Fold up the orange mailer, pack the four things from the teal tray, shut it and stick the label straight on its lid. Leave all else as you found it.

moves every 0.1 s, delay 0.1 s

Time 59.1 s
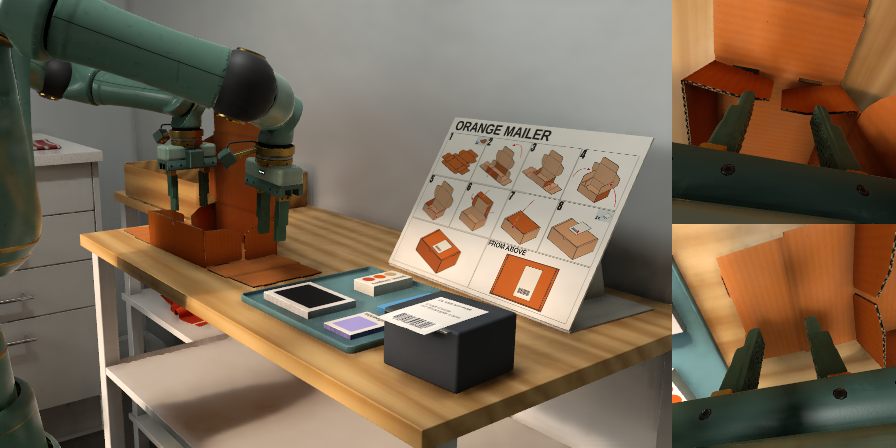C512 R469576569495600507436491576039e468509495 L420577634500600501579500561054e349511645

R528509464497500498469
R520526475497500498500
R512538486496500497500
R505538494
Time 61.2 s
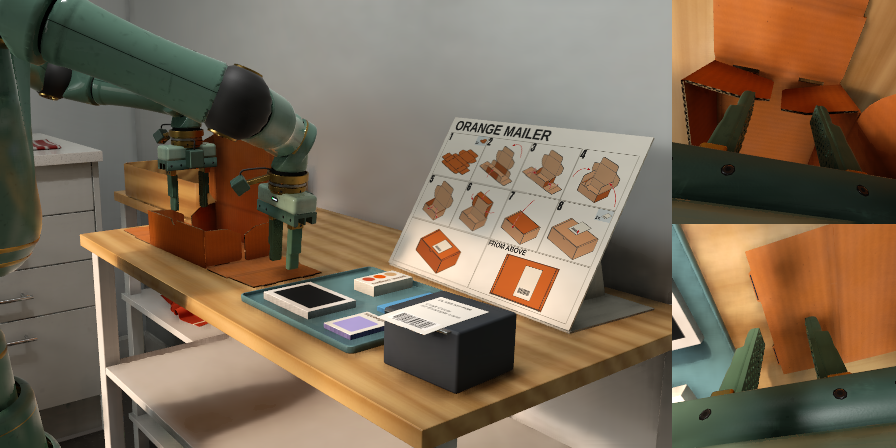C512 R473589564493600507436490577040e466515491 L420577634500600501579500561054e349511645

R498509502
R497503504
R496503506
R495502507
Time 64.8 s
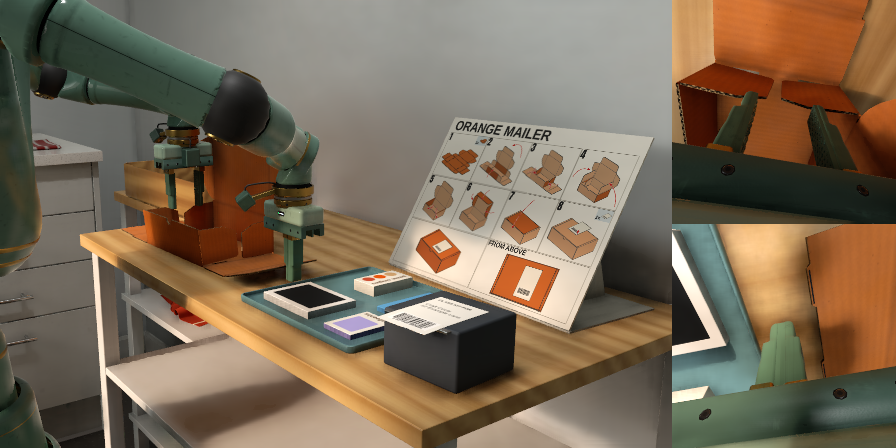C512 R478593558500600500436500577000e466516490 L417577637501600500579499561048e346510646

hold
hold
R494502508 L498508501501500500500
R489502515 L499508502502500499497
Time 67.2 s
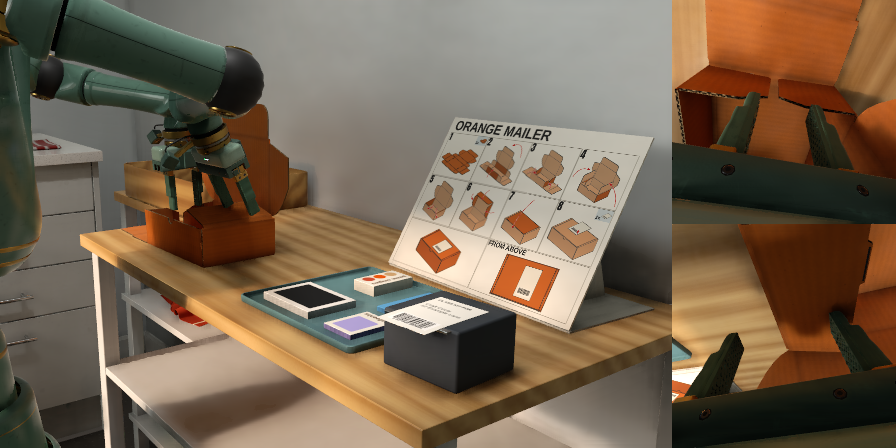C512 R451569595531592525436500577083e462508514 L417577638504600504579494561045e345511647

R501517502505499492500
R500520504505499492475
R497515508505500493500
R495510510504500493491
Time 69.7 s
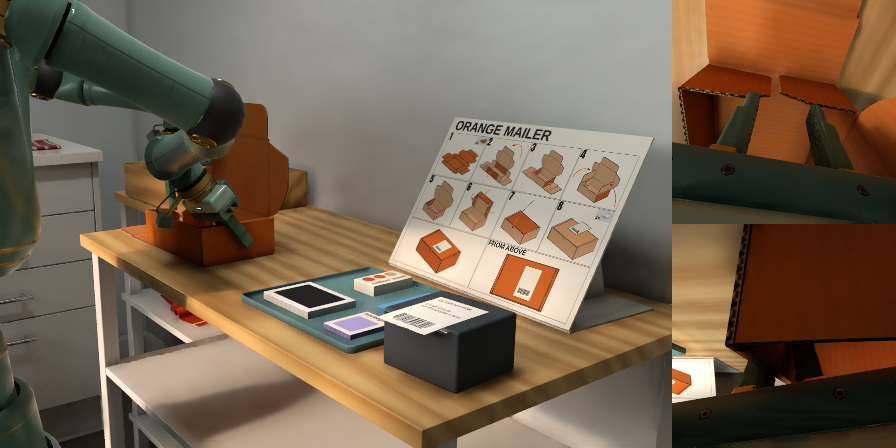C512 R453587595554579529436516575017e455520517 L417577638505600504579494561045e345511647

R504513497497501499509
R504513497
R504513498498501499509
R504514498
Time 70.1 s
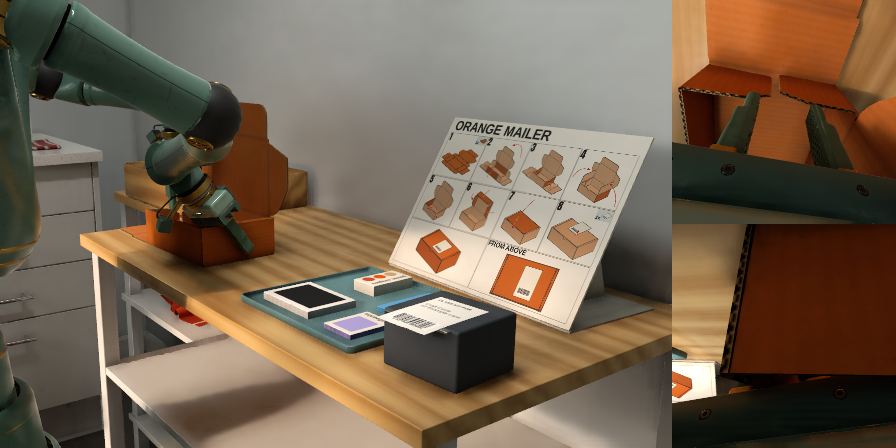C512 R453589594554580527436517575020e453521518 L417577638504600504579494561045e345511647

R505513498
hold
hold
hold
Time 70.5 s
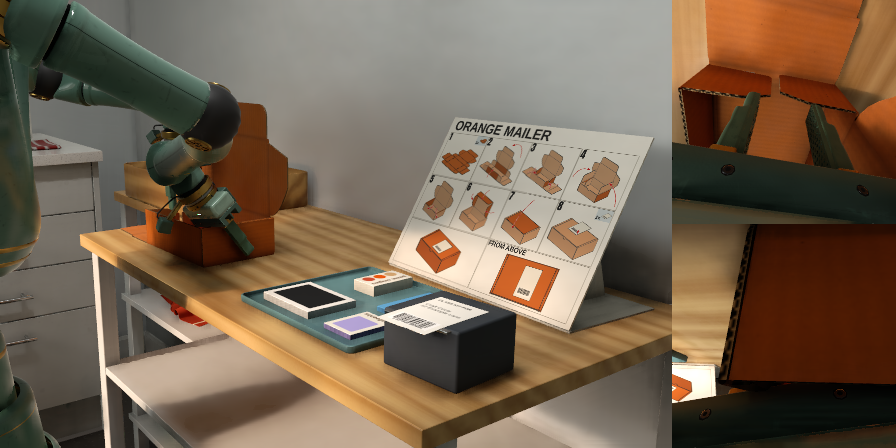C512 R453590594553581526436518575020e453521518 L417577638505600504579494561045e345511647

R505513499500501497510
hold
R505513499
L499505502499498501500
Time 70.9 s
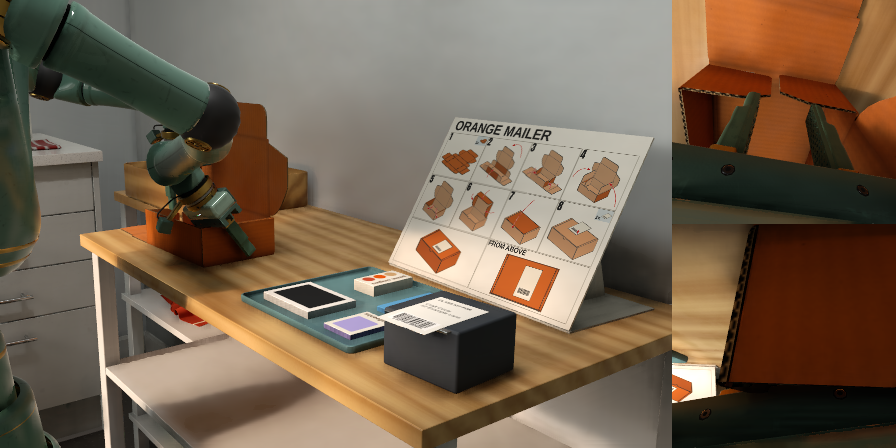C512 R453590594553581525436518575030e453521518 L417577638504600504579494561045e345511647

L494495507499492501500
R505513500501500496492 L489484513498485501500
L486482516497476500500
L485488519496469501497
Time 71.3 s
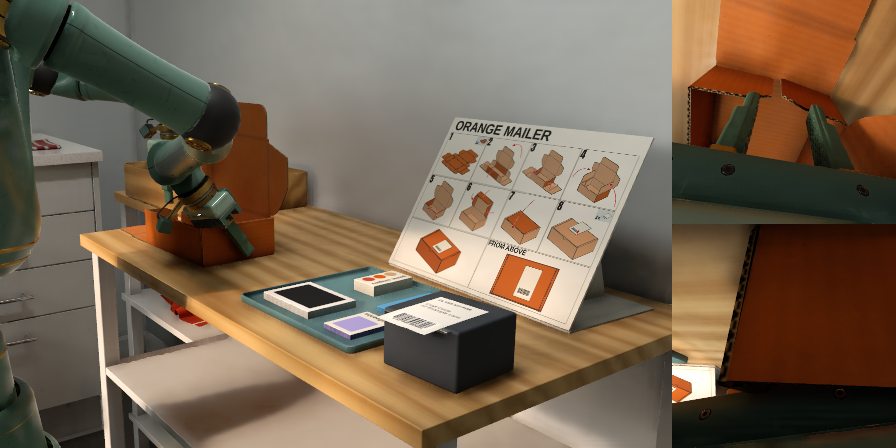C512 R453590594553581525436519574022e453521518 L413573641504600503569496572045e342509649

L484496520496467501500
L484499521496467501500
L483501520496468501500
L484503520496468501500
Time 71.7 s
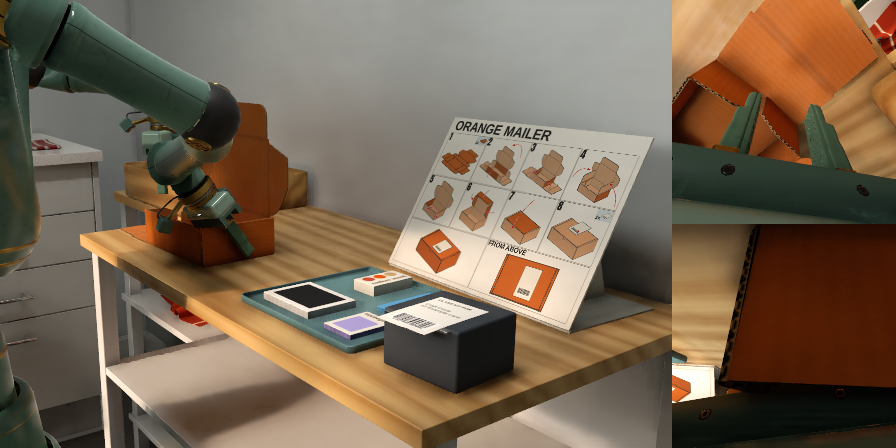C512 R453590594553581525436519574022e453521518 L407571647503600499533500595042e334505651

L485507520496467501500
L486509520497467501497
L486512519497467501500
L487514518496467501500
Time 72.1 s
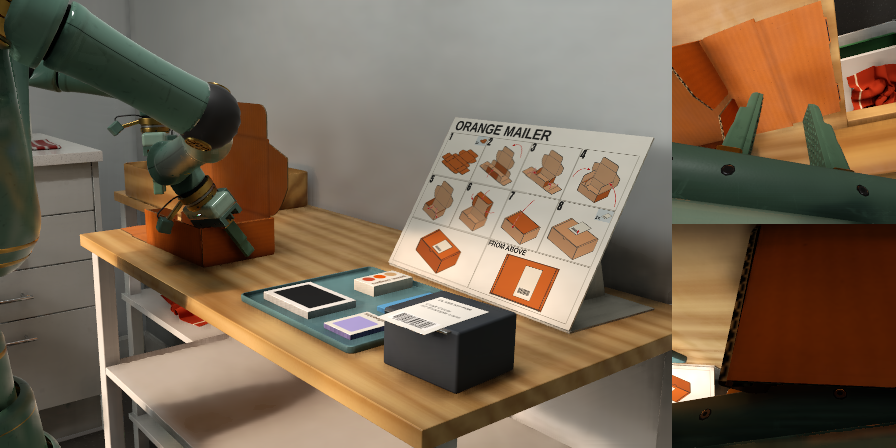C512 R453590594553581525436519574022e453521518 L399573655504600495485505599039e327504653

L488516517496467501500
L490516516497470501500
L494512510498481500500
L499505504499493500500
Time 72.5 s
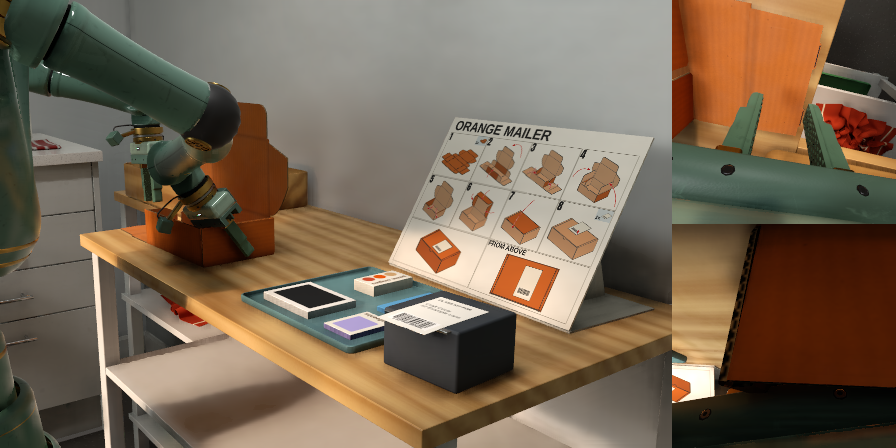C512 R453590594553581525436519574022e453521518 L393579662506600492441510580039e322505652

hold
hold
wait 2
L502502501
L502502502
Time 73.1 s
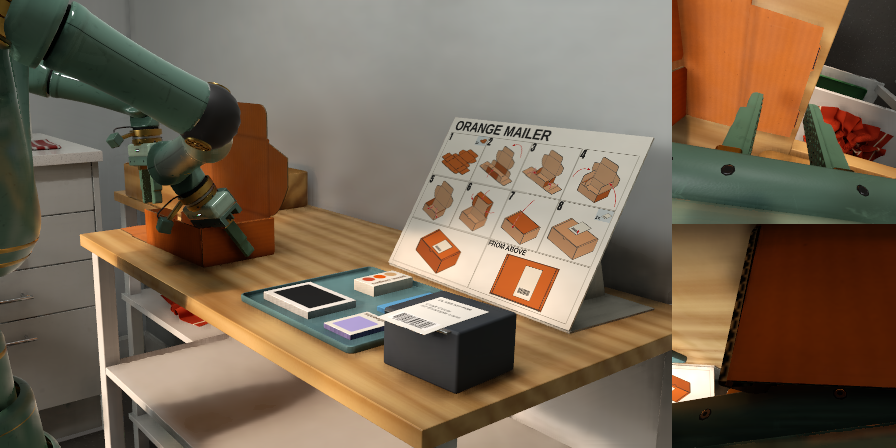C512 R453590594553581525435519574022e453521518 L393580663507599492436510576039e322506652

L502502502
hold
hold
R505510500 L500519502
R505507500 L499536503e506512495
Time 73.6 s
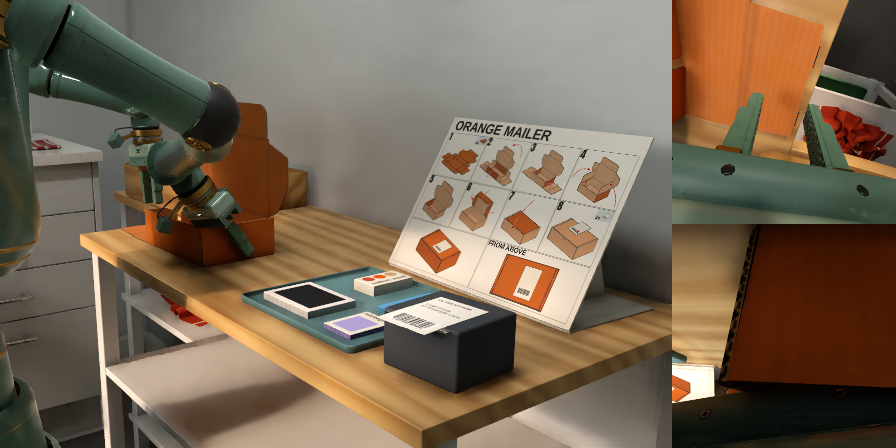C512 R453590594553581525435519574022e453521518 L393580663507599492436510576039e322506652

R505506500 L499536502500499500500
L500524502
L501513499
L503505497
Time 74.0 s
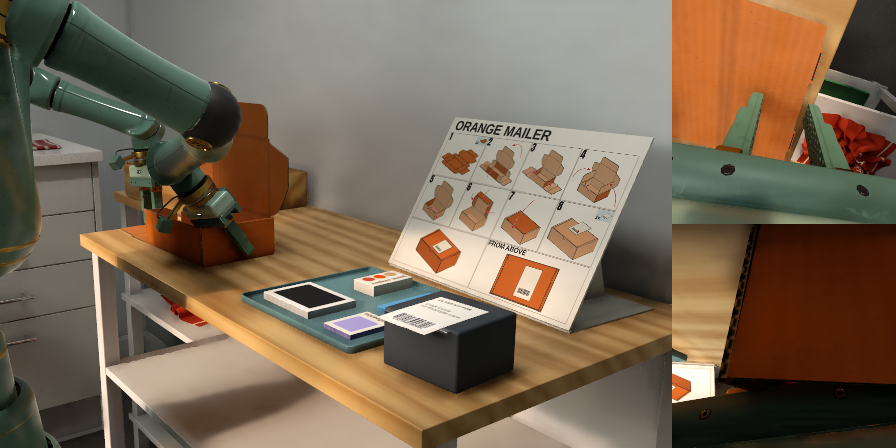C512 R453590594553581525436519574022e453521518 L392593664507599492436510576039e325511650

L504504495
L505503494
L505499494
L505495494
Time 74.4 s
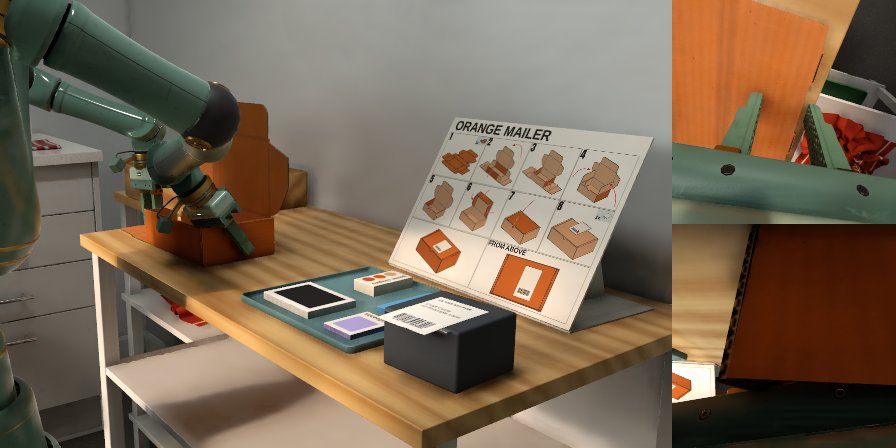C512 R453590594554581525436519574022e453521518 L393593664506600494436509576040e325511650

L504490496
L505486495
L507483492
L509482490
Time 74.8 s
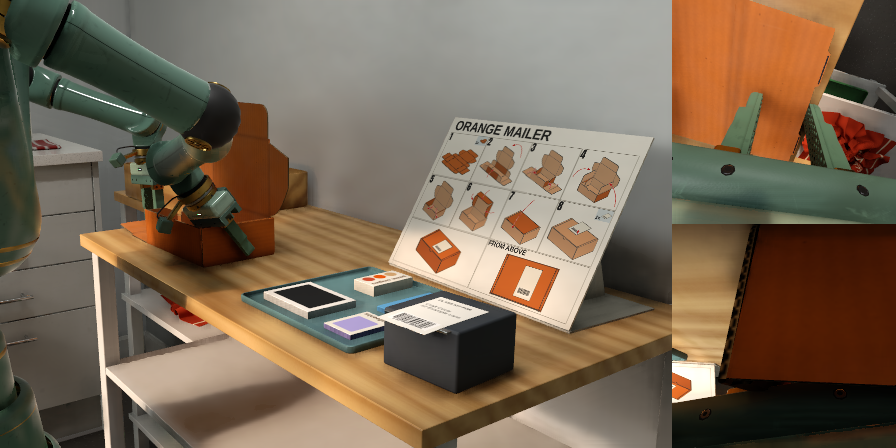C512 R453590594554581525436519574022e453521518 L394589663506600493436509576041e325509651

L511482487
L512484485
L514487483
L515490482
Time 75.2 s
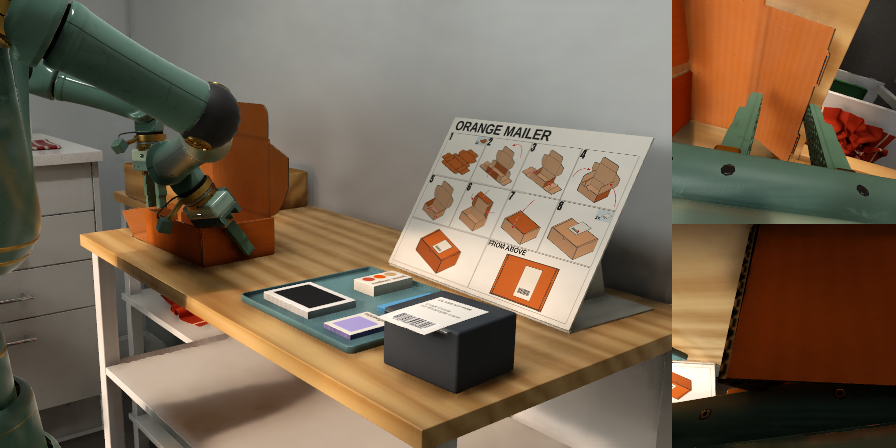C512 R453590594554581525436519574022e453521518 L396581660506600494436508576041e325506652

L515494482
L511497486
L497496504499501500500
L482495523501501501490
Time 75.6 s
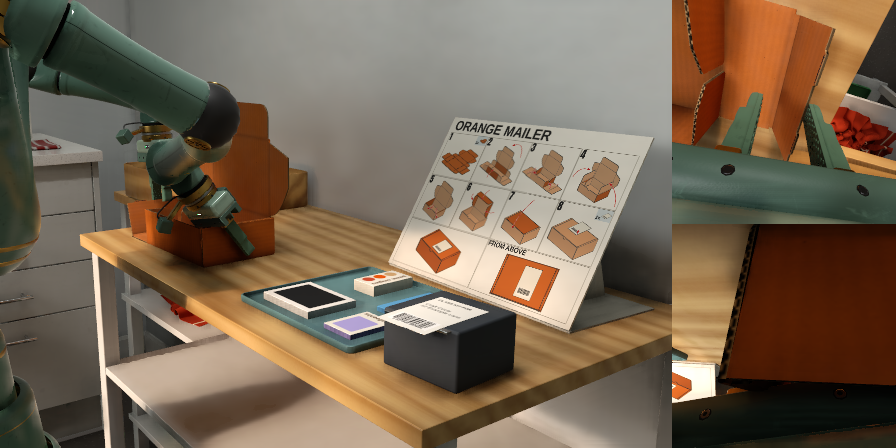C512 R453590594554581525436519574022e453521518 L401576654506600494435508576040e328505652

L473498536502500502500
L472508536502500502470
L481526526503500502500
L490539515503500502500
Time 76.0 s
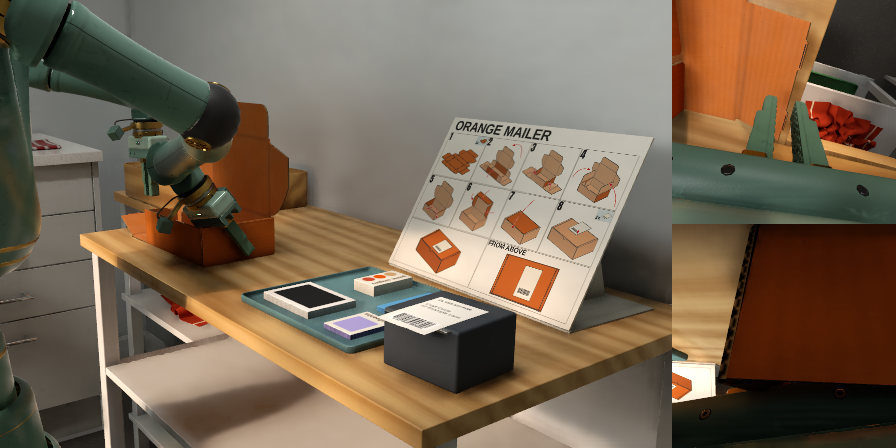C512 R453590594554581525436519574022e453521518 L391577666503600496436505577000e321503653

L497538505503500502500
L499529502
L501516500502500501500
L501506500
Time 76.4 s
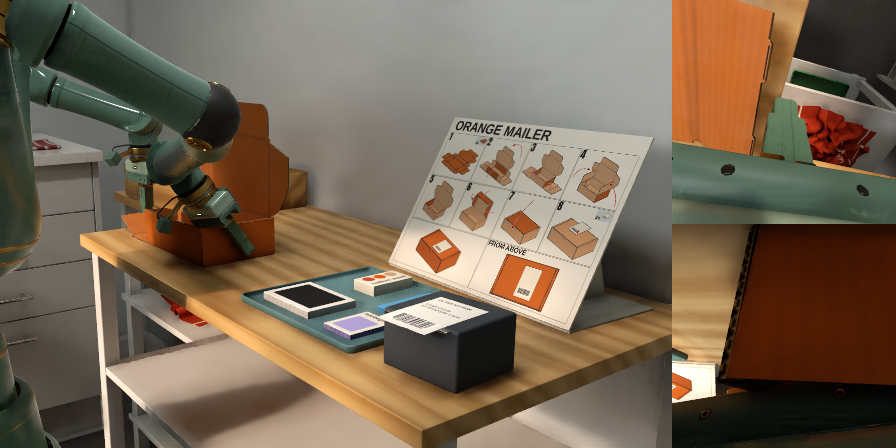C512 R453590594554581525436519574022e453521518 L387591670501600499436501577000e323509651

hold
hold
hold
L503501497499499500500
L505501494
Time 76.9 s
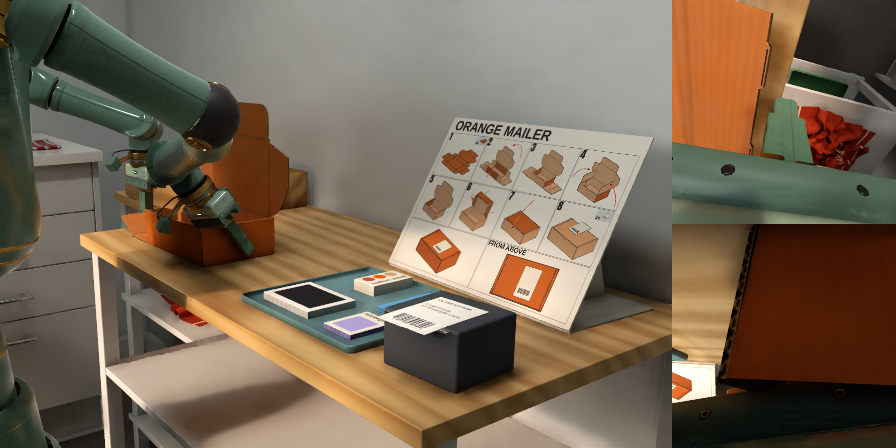C512 R453590594554581525436519574022e453521518 L387592670500600501436500577000e324510651

L507494493
L507485493
L508476492
L510473489
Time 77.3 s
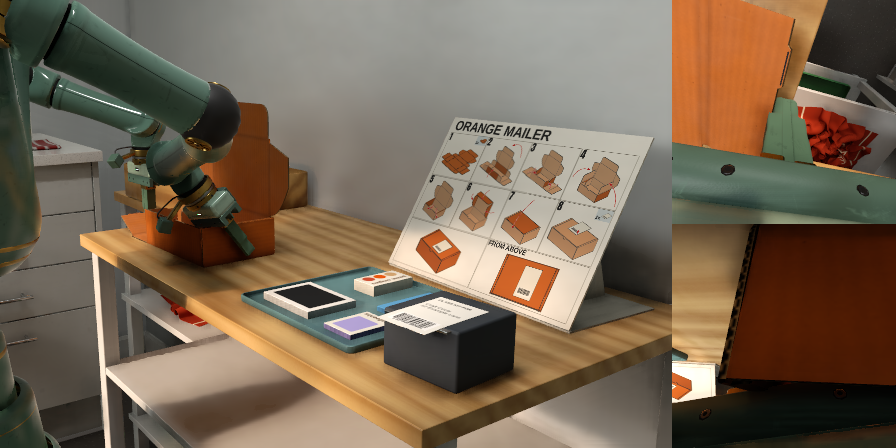C512 R453590594554581525436519574022e453521518 L390589667500600500435500576000e324509651

L513470486e504485505
L515470483500500500500
L519470480502500497500
L522472477504500494500
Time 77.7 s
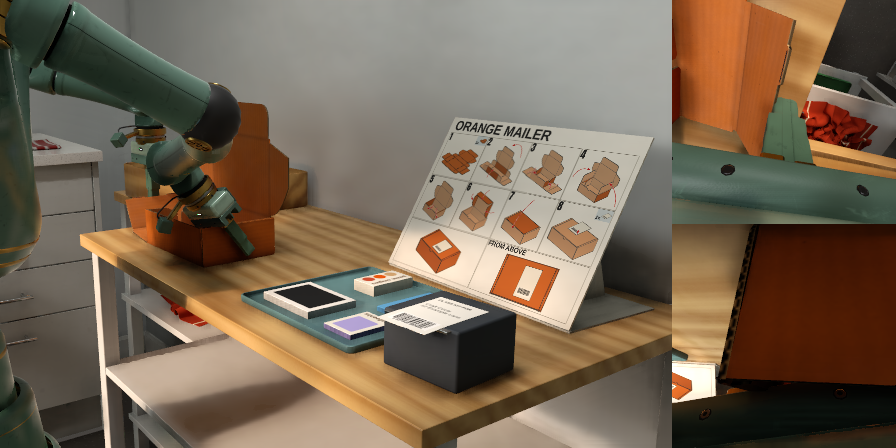C512 R453590594554581525436519574022e453521518 L395577661500600500435500576000e325503653

L524475475505500493500
L526479473505500493510
L527484473505500493506
L525490474505500493516
